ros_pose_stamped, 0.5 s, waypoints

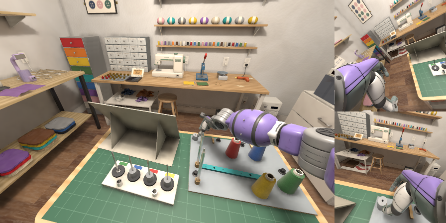R 692 -305 71, 20 34 -92, 86 -51 0, 28, tips 15 17 124, 15 76 125, 6 44 74, -10 41 66. L 401 418 441, 0 0 -100, -100 0 0, 40, tips 15 -9 116, 15 -84 116, 7 -43 74, -10 -40 66. Base. Camera 171 -17 561, 83 -16 -54, -19 -98 0
right_pose: {position: {x: 0.6923, y: -0.3053, z: 0.0709}, orientation: {x: -0.851, y: -0.486, z: -0.173, w: 0.100}}
right_gripper: {position: 0.0279}
right_thumb: {thumb_x: 0.0148, thumb_y: 0.0171, thumb_z: 0.1244}
right_index: {index_x: 0.0148, index_y: 0.0763, index_z: 0.1250}
right_middle: {middle_x: 0.0064, middle_y: 0.0437, middle_z: 0.0739}
right_ring: {ring_x: -0.0102, ring_y: 0.0407, ring_z: 0.0656}
left_pose: {position: {x: 0.4013, y: 0.4178, z: 0.4411}, orientation: {x: 0.708, y: -0.707, z: 0.001, w: 0.001}}
left_gripper: {position: 0.0396}
left_thumb: {thumb_x: 0.0149, thumb_y: -0.0094, thumb_z: 0.1156}
left_index: {index_x: 0.0150, index_y: -0.0845, index_z: 0.1162}
left_middle: {middle_x: 0.0066, middle_y: -0.0434, middle_z: 0.0742}
left_ring: {ring_x: -0.0103, ring_y: -0.0400, ring_z: 0.0659}
base: {forward: 0.0000, left: 0.0000, turn_left: 0.000}

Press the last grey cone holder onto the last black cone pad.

right_pose: {position: {x: 0.6998, y: -0.2911, z: 0.0360}, orientation: {x: -0.851, y: -0.486, z: -0.173, w: 0.100}}
right_gripper: {position: 0.0143}
right_thumb: {thumb_x: 0.0148, thumb_y: 0.0279, thumb_z: 0.1244}
right_index: {index_x: 0.0148, index_y: 0.0667, index_z: 0.1250}
right_middle: {middle_x: 0.0064, middle_y: 0.0438, middle_z: 0.0740}
right_ring: {ring_x: -0.0102, ring_y: 0.0406, ring_z: 0.0650}
left_pose: {position: {x: 0.4013, y: 0.4178, z: 0.4413}, orientation: {x: 0.708, y: -0.707, z: 0.001, w: 0.001}}
left_gripper: {position: 0.0393}
left_thumb: {thumb_x: 0.0152, thumb_y: -0.0092, thumb_z: 0.1150}
left_index: {index_x: 0.0150, index_y: -0.0846, index_z: 0.1163}
left_middle: {middle_x: 0.0066, middle_y: -0.0434, middle_z: 0.0743}
left_ring: {ring_x: -0.0103, ring_y: -0.0399, ring_z: 0.0654}
